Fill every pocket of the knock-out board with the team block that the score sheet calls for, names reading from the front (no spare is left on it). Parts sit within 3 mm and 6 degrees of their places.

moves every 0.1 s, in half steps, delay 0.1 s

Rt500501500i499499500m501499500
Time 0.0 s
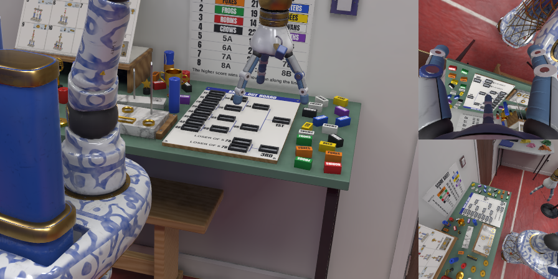C525 R537618565500600501409500541142t500418647i571541647m429541647e462554533

Ri495497501m505497501
Rt500502500i480489506m520489506
Rt500502500i480489505m520489505
Rt500503500i480489504m520489504
Rt500504500i480488501m520488501
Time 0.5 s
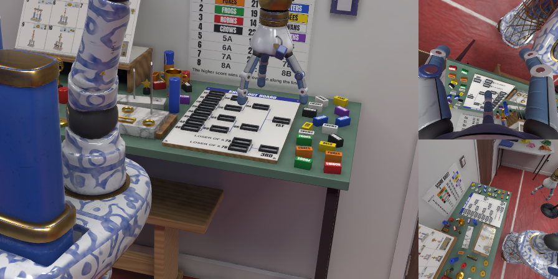C525 R537618565500600501409500541124t500420647i556533651m444533651e462554533

Rt500505500i480488500m520488500
Rt500506500i480489498m520489498
Rt500509500i481489496m519489496
Rt500511500i481489495m519489495
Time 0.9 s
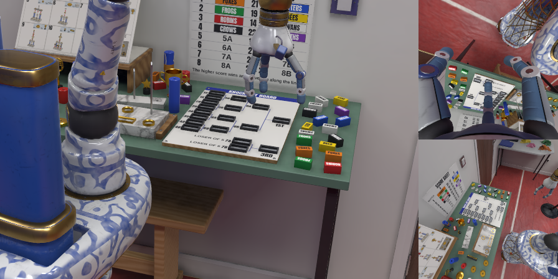C525 R537618565500600501409500541079t500428647i530518651m470518651e462554533

Rt500511500i486492496m514492496
hold
hold
hold
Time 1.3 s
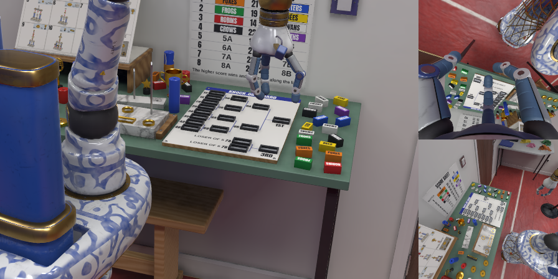C525 R537618565500600501409500541046t500440647i514508647m486508647e462554533

R500494500
R500480500e500482500
R500464500e500464500
R500454500e500456500
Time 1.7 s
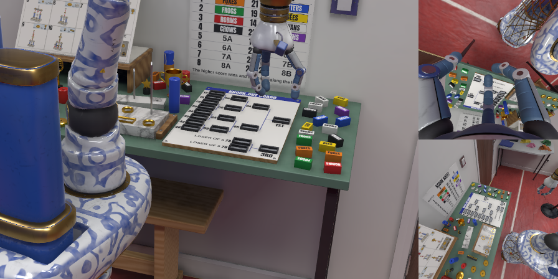C525 R537615565500600501409500541045t500440647i514508647m487508647e462552533

R500456500e500458500
R500464500e500458500
R500478500e502470499
hold
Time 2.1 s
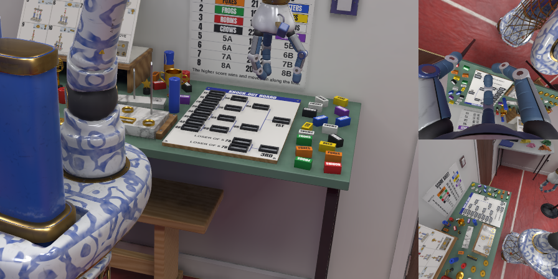C525 R537606565500600501409500541045t500440647i513508647m487508647e462542533

R500500500
hold
hold
hold
B503500501
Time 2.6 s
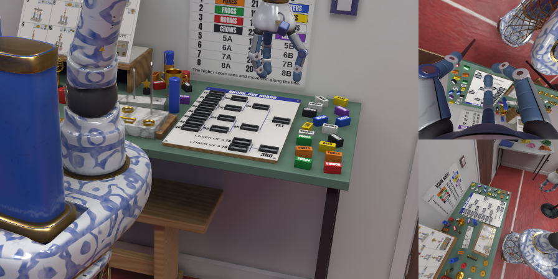C525 R537606565500600501409500541045t500440647i513508647m487508647e462542533

B509500504
B518500509
B527500513
B534500516
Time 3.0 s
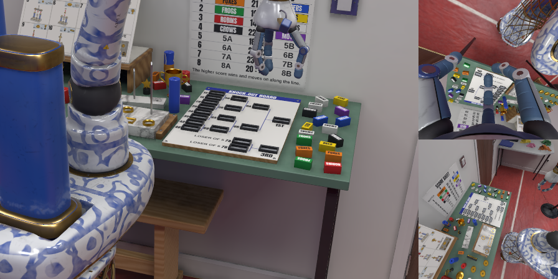C525 R540606574501600501408500539045t500440647i513508647m487508647e465542540

B539500518
B543500520
B545500521
B545500521
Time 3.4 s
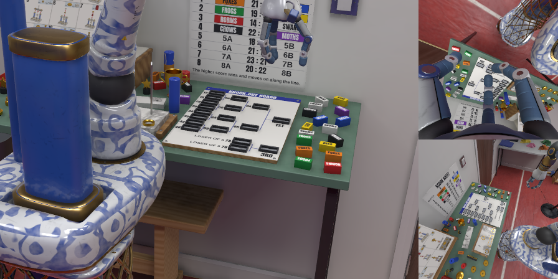C525 R544606594500600501406500535045t500440647i513508647m487508647e471542553

B542501520
B538501518
B531500514
B523499511
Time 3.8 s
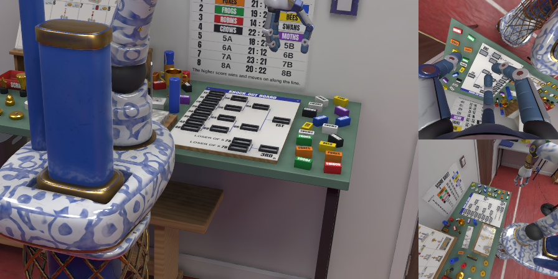C525 R549606618500600501404500529045t500440647i513508647m487508647e478542575

B515500507
hold
hold
hold
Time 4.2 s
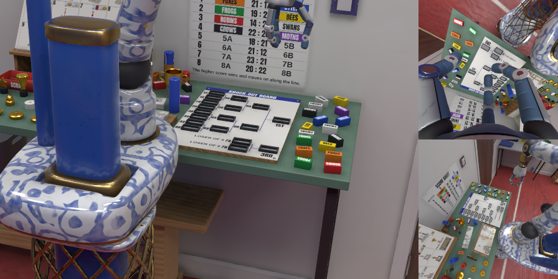C525 R549606622500600501404500528045t500440647i513508647m487508647e480542579

hold
hold
hold
R500502500
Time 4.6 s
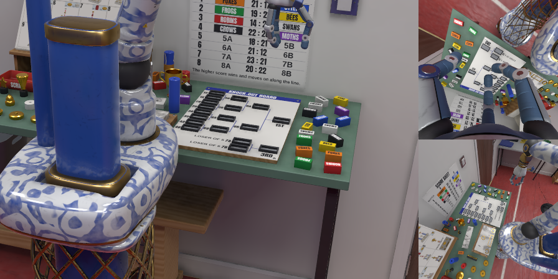C525 R549606622500600501404500528045t500440647i513508647m487508647e480542579

R503510503
R511522506
R528546516500502500500
R548570527500504500500
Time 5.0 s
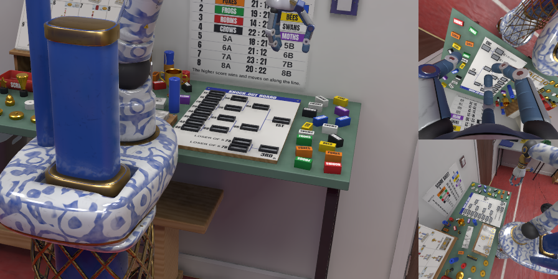C525 R551610623500600501404500528045t500440647i513508647m487508647e481542579

R564582538500504500500
R575586545499506498500
R578586547501506497500
R578586547501506497500
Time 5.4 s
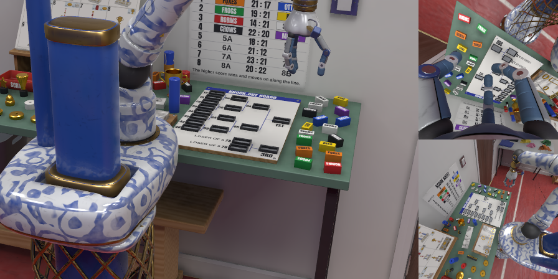C525 R567630633498600500405498532045t500440647i513508647m487508647e506554581

R578588547500506496500
R576588546e577564544
R564588540500504496500e563562543
R552588530501504497500e552558532
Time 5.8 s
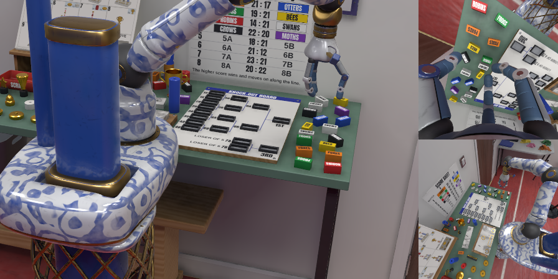C525 R581647642499600500406499534045t500440647i513508647m487508647e520565587

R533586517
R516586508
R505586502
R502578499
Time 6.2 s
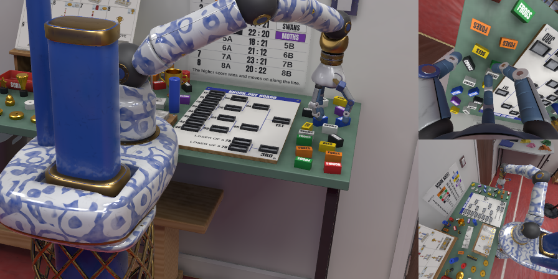C525 R587669645499600500407499536045t500440647i513508647m487508647e531579592

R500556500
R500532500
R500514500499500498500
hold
